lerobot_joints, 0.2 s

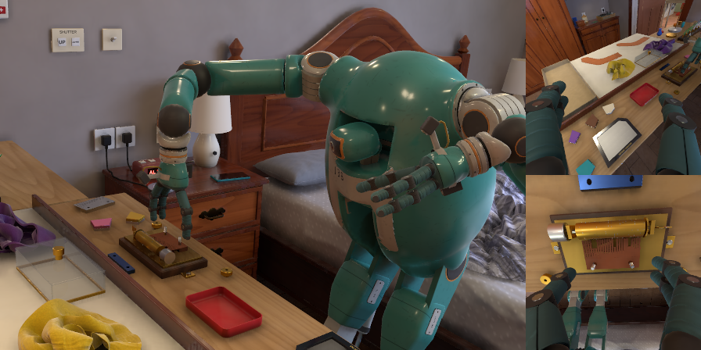R joints 81 63 -69 101 -96 82 -34, 489 -218 75, 1 1 -100, -1 -100 -1, 108, tips 0 -63 146, 12 61 147, -12 62 147. L joints 12 58 34 134 -97 66 -102, 445 309 307, 76 -50 -41, -61 -78 -17, 126, tips 0 75 145, 12 -74 147, -12 -74 147. Torso joints 454. Base. Camera 1176 919 630, -61 -73 -31, -78 62 7
{"right_j1.pos": 81.2, "right_j2.pos": 62.7, "right_j3.pos": -69.0, "right_j4.pos": 100.7, "right_j5.pos": -96.0, "right_j6.pos": 82.1, "right_j7.pos": -33.9, "right_grip.pos": 85, "right_thumb_x.pos": 0.0, "right_thumb_y.pos": -63.0, "right_thumb_z.pos": 145.8, "right_index_x.pos": 11.5, "right_index_y.pos": 61.4, "right_index_z.pos": 146.7, "right_middle_x.pos": -11.5, "right_middle_y.pos": 62.0, "right_middle_z.pos": 146.6, "left_j1.pos": 11.7, "left_j2.pos": 57.7, "left_j3.pos": 34.3, "left_j4.pos": 133.5, "left_j5.pos": -97.2, "left_j6.pos": 66.4, "left_j7.pos": -101.7, "left_grip.pos": 100, "left_thumb_x.pos": 0.0, "left_thumb_y.pos": 75.1, "left_thumb_z.pos": 145.4, "left_index_x.pos": 11.5, "left_index_y.pos": -74.1, "left_index_z.pos": 146.5, "left_middle_x.pos": -11.5, "left_middle_y.pos": -74.1, "left_middle_z.pos": 146.5, "t1.pos": 454.1, "forward.pos": 0.0, "left.pos": 0.0, "turn_left.pos": 0.0}

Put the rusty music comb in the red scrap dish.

{"right_j1.pos": 80.1, "right_j2.pos": 62.0, "right_j3.pos": -69.6, "right_j4.pos": 100.0, "right_j5.pos": -97.1, "right_j6.pos": 81.1, "right_j7.pos": -34.1, "right_grip.pos": 86, "right_thumb_x.pos": 0.0, "right_thumb_y.pos": -63.1, "right_thumb_z.pos": 146.4, "right_index_x.pos": 11.5, "right_index_y.pos": 61.8, "right_index_z.pos": 146.6, "right_middle_x.pos": -11.5, "right_middle_y.pos": 61.6, "right_middle_z.pos": 146.1, "left_j1.pos": 11.7, "left_j2.pos": 57.7, "left_j3.pos": 34.3, "left_j4.pos": 133.5, "left_j5.pos": -97.2, "left_j6.pos": 66.4, "left_j7.pos": -101.7, "left_grip.pos": 100, "left_thumb_x.pos": 0.0, "left_thumb_y.pos": 75.2, "left_thumb_z.pos": 145.4, "left_index_x.pos": 11.5, "left_index_y.pos": -74.1, "left_index_z.pos": 146.5, "left_middle_x.pos": -11.5, "left_middle_y.pos": -74.1, "left_middle_z.pos": 146.5, "t1.pos": 454.0, "forward.pos": 0.0, "left.pos": 0.0, "turn_left.pos": 0.0}
